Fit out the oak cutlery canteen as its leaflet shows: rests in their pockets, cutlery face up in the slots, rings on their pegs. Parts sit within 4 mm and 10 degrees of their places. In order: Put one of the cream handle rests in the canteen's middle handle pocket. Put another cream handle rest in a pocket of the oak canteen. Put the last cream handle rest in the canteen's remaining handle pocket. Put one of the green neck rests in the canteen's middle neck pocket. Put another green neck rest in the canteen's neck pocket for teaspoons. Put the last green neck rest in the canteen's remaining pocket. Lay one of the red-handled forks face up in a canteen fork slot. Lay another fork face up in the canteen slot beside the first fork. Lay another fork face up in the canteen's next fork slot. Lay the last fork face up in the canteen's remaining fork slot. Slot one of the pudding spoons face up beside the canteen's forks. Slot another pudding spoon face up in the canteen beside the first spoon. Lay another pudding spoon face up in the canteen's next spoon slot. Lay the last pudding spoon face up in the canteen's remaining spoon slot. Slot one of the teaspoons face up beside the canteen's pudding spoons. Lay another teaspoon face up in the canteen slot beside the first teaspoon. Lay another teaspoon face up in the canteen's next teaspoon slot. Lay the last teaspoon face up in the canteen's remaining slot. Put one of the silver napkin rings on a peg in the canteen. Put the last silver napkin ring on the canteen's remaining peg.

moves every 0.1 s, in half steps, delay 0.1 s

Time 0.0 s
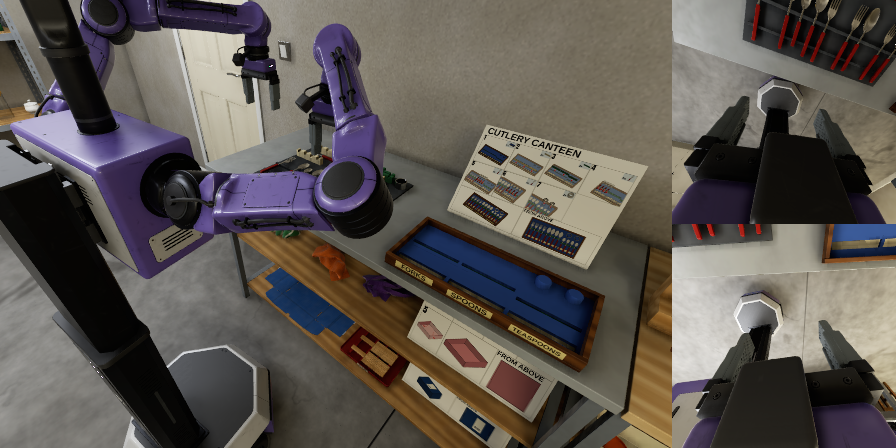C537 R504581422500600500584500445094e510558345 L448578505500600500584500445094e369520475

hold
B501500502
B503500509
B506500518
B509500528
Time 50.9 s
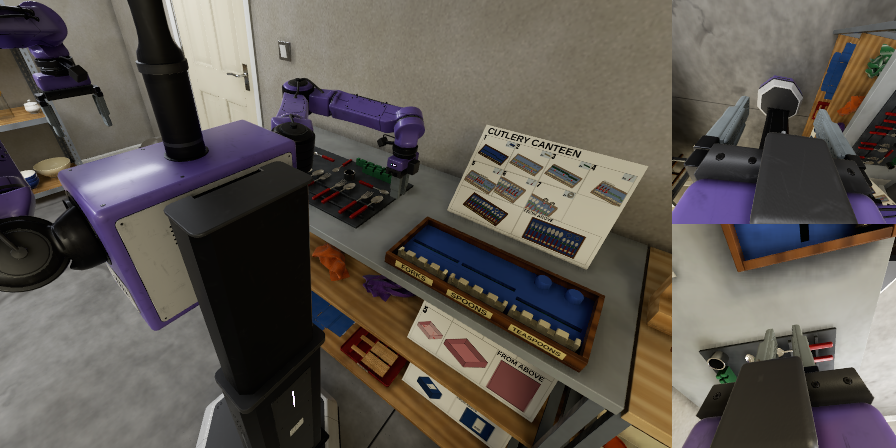C537 R553629466501600500434501425024e475569498 L348578448500600500567500574094e365520366

R473500638e449488489
R473500638e459488490
R473500638e467490491
R472500636e481492494
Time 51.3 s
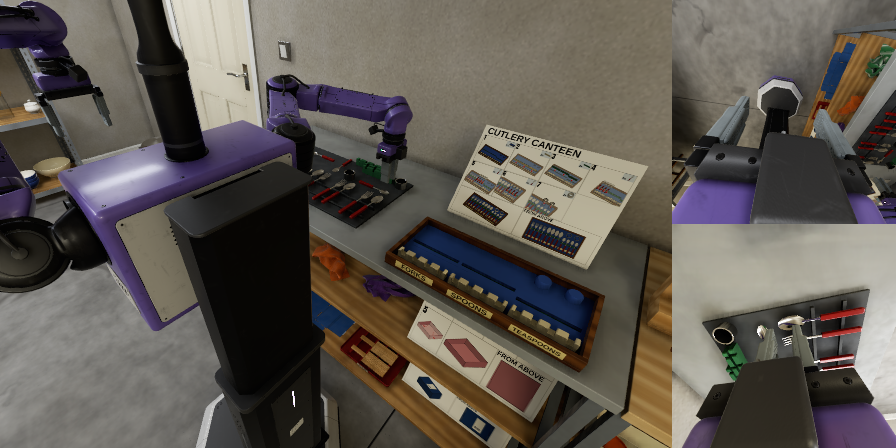C537 R548629490501600500434500425024e464566496 L348578448500600500567500574094e365520366

R472498636500498500500e487492495
R472500636e498494498
R472500636e508496501
R472502636e517500504
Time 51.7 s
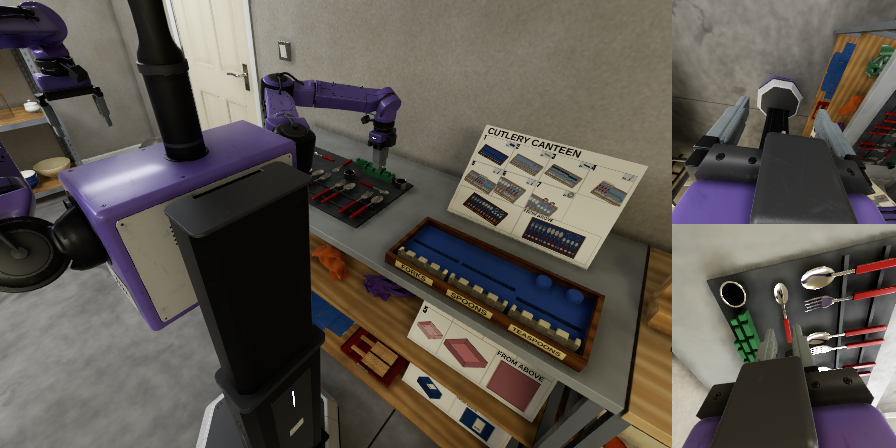C537 R543629514500600499434500425024e462565495 L348578448500600500567500574094e365520366

R474506636e527506507
R474514634e537512510
R476526631e547520511
R478540617e551526511
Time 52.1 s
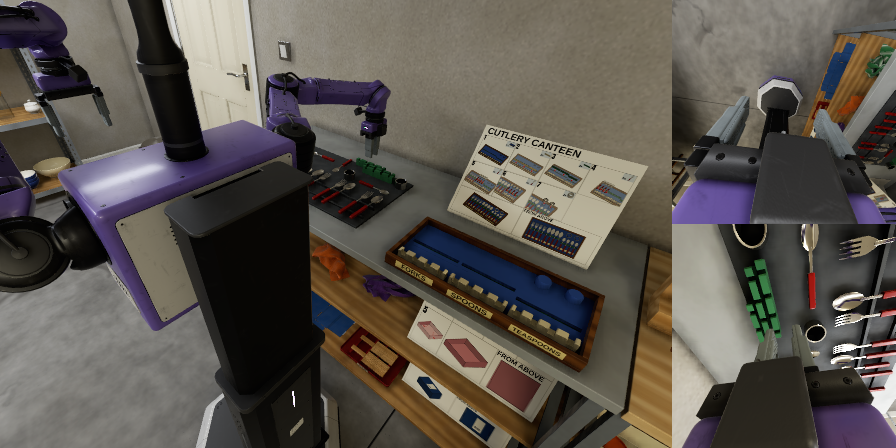C537 R538630537500600499434500425024e466566496 L348578448500600500567500574094e365520366

R482556594e549538511
R489560564
R495554533
R501536512
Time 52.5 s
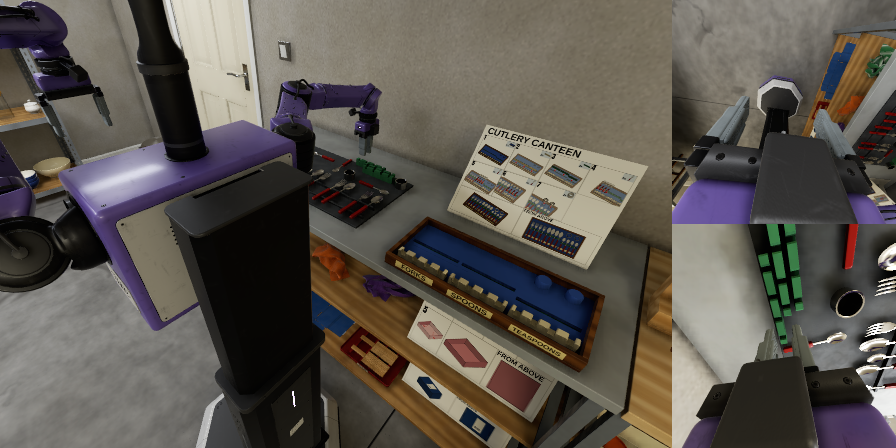C537 R534638555500600499434499425024e474571498 L348578448500600500567500574094e365520366

hold
hold
hold
R500500500
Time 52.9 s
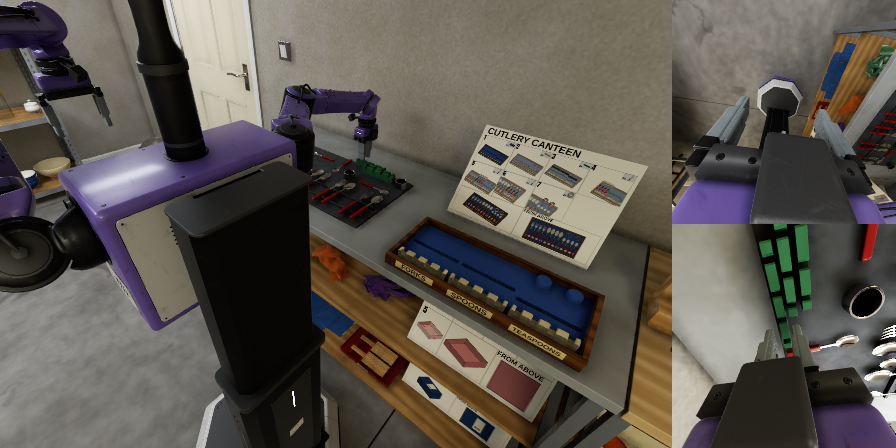C537 R535643556500600500434500425024e476574498 L348578448500600500567500574094e365520366

hold
R500504500
R500512500
R500522498
R500530500
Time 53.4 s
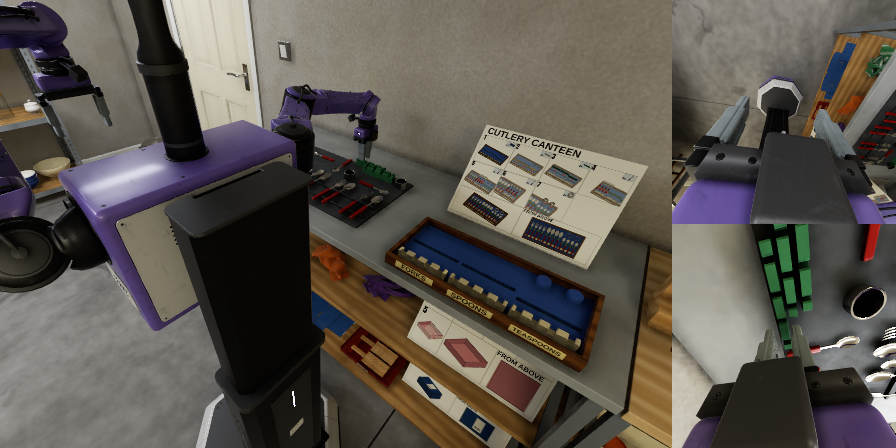C537 R534644556500600500434500425024e476574498 L348578448500600500567500574094e365520366

R500530500
R498524500
R500516500
hold
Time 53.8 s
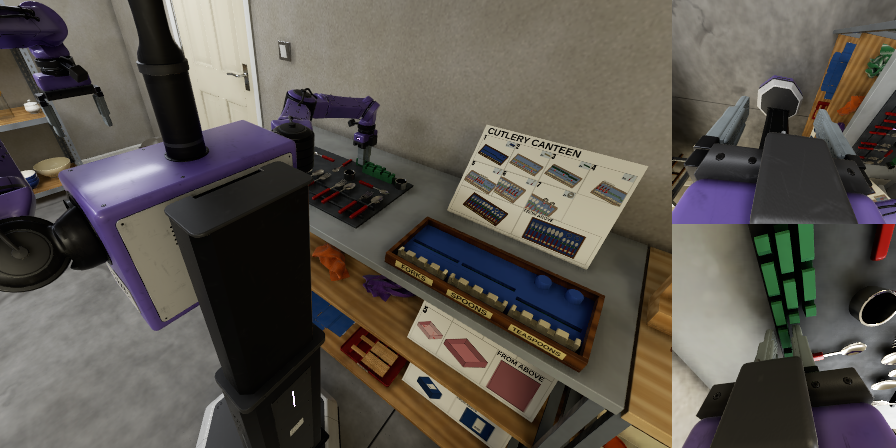C537 R534649557500600500434500425024e476576498 L348578448500600500567500574094e365520366

R500502498
hold
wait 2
R500500500500500500476
hold
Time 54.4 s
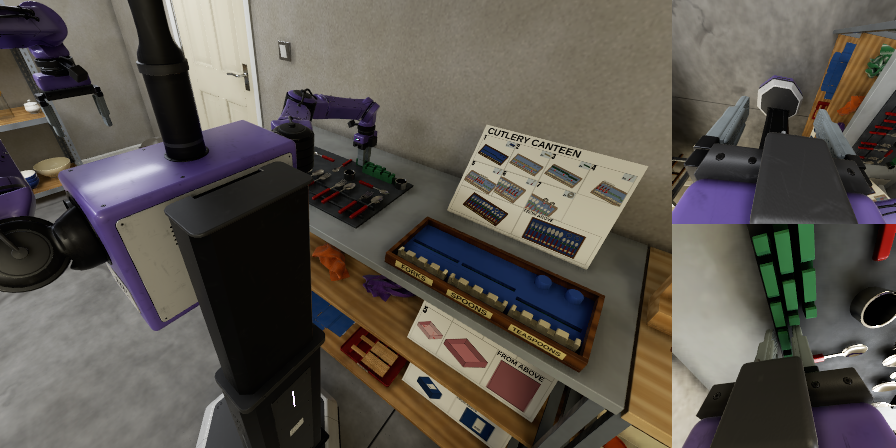C537 R534650556500600500434500425024e476577498 L348578448500600500567500574094e365520366

hold
hold
R500494500
R500484500e496500500
R500468500
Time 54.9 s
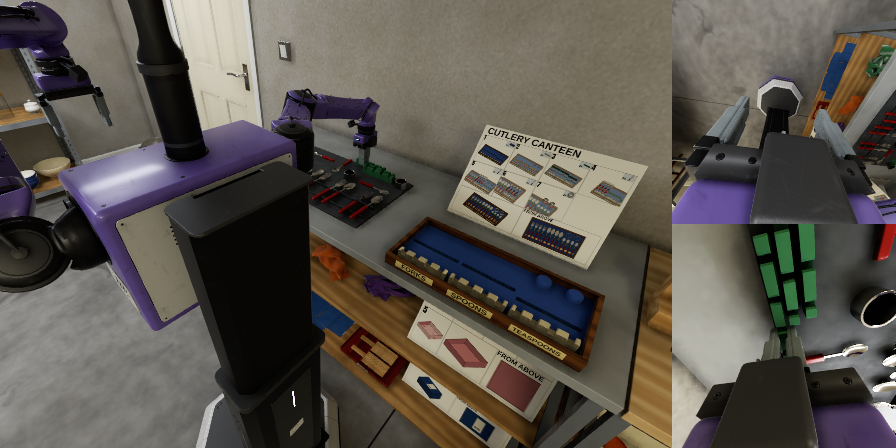C537 R534650556501600500434500425011e476577498 L348578448500600500567500574094e365520366

R500450498
R504438485
R516434460
R530446426e469464493
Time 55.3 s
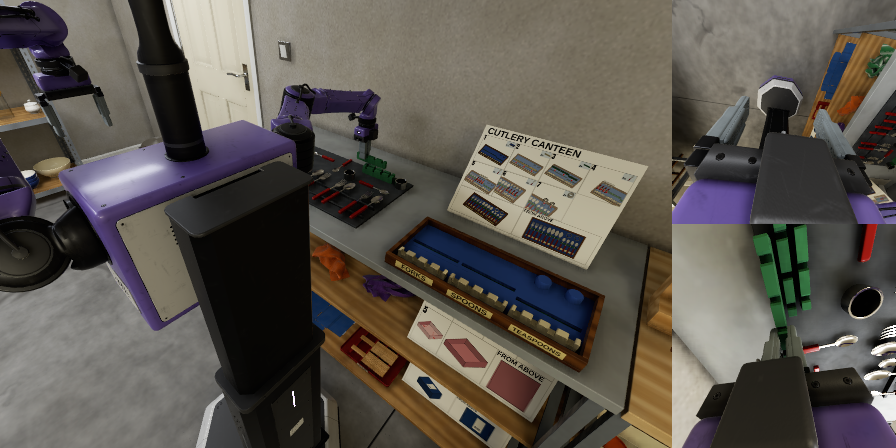C537 R535641556500600500434500425011e475573498 L348578448500600500567500574094e365520366

R543462397502500498500e465478496
R551480380e469488495
R555492371e477496496
R556498369500500498500e492500499
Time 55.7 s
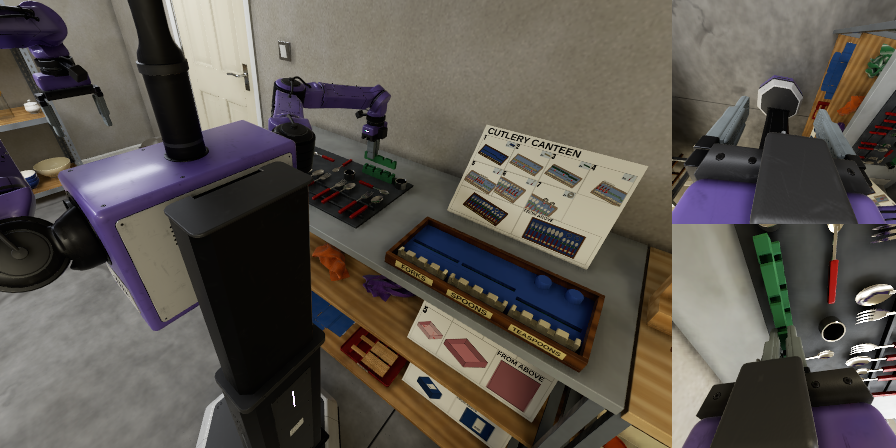C537 R541635541501600502435502424011e469568497 L348578448500600500567500574094e365520366

R558500367e500504500
R558500367500500496500e512506503
R558500367e521508504
R556500367e531508505
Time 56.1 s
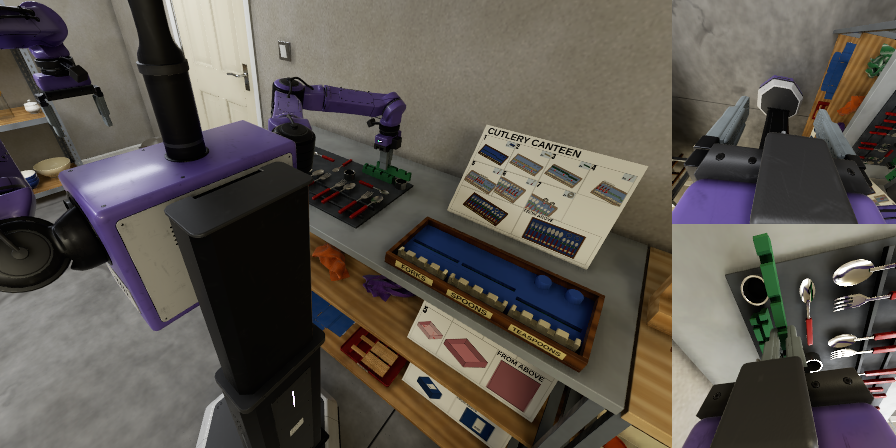C537 R552634516503600502435504424011e469568497 L348578448500600500567500574094e365520366

R556502367500502498500e543510505
R556500367502502498500e551508505
R556500369e559510504
R556500369502500498500e570508500
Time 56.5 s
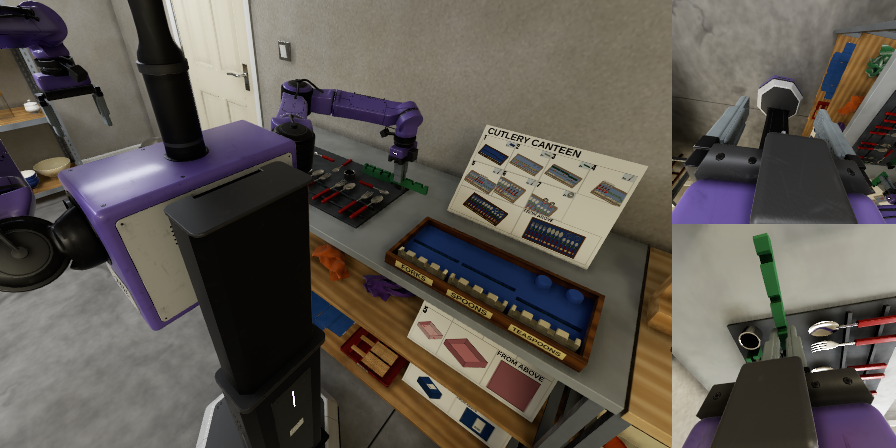C537 R562635493504600503434505425011e475570498 L348578448500600500567500574094e365520366

R556500369e578510498
R556498369502500496500e586510493
R554500369e589512488
R556498369e597514482
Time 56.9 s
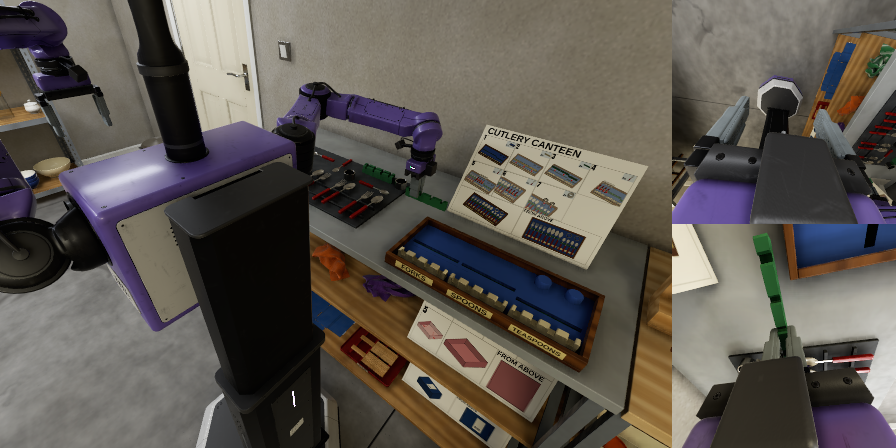C537 R571635471505600504434507425011e488571498 L348578448500600500567500574094e365520366

R556500369500502496500e602512473
R556498369e605512465
R554500369502500496500e606514456
R556500369
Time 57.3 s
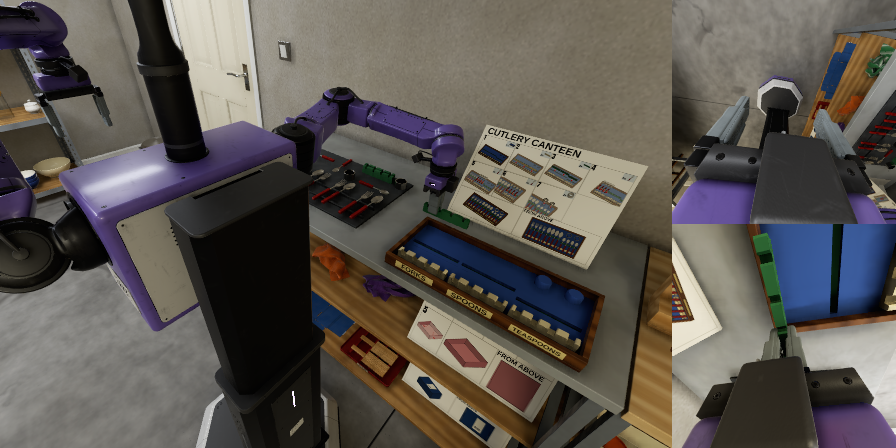C537 R581635448507600505434508425011e505573493 L348578448500600500567500574094e365520366

R556500369
R557502371502502496500
R555504371
R553508378
